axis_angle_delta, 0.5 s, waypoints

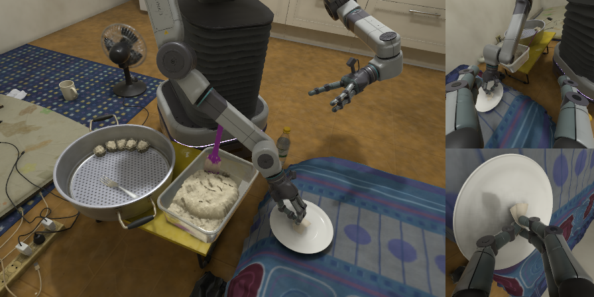R 718 18 235, 52 33 -79, 67 41 62, 0, tips 0 -6 147, 12 6 148, -12 5 148. L 491 201 502, -6 -91 -41, -94 20 -29, 126, tips 0 75 145, 12 -74 147, -12 -74 147. Camera 1085 -425 994, -67 31 -68, 38 92 5

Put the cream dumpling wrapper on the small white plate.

right position: 0.0 0.0 0.1; gripper: 2.0; thumb: 0.0 -1.3 -0.1; index: 0.0 1.3 -0.1; middle: 0.0 1.4 -0.1
left position: 0.0 0.0 0.0
